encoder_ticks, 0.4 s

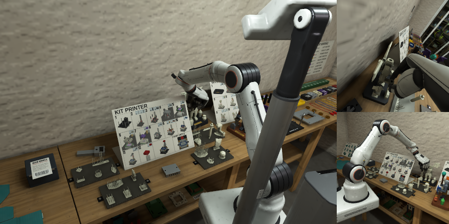R joints -13 33 85 -64 65 94, 769 33 142, 20 4 -98, 35 -94 3, 2, tips 18 51 176, 22 83 178, 10 64 89, -14 61 79, -31 59 72. Torso joints 481. Base. Camera -433 507 853, 83 -22 -51, -22 -97 6
1898,2423,3013,1317,2787,3116,2,18,51,176,22,83,178,10,64,89,-14,61,79,-31,59,72,481,0,0,2048

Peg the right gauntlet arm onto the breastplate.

1899,2424,3015,1317,2784,3118,0,22,73,169,26,61,170,9,64,89,-15,61,79,-31,59,72,481,0,0,2048
